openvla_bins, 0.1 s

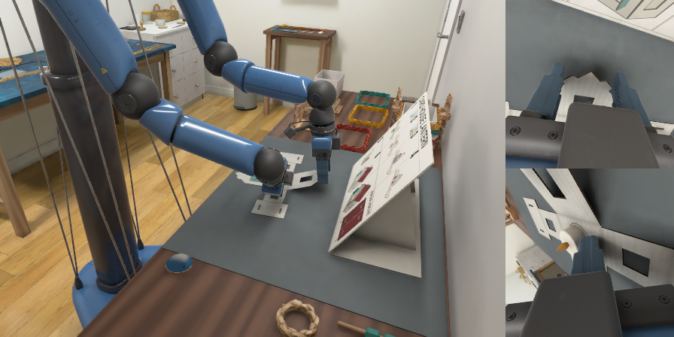R 74 41 1036, 18 21 96, -18 97 -18, 0. L 199 13 1027, 12 88 46, -25 48 -84, 59. Base. Camera 568, 2 -87 -50

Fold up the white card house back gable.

128 128 128 128 128 128 0 122 120 125 128 128 128 152 128 128 128
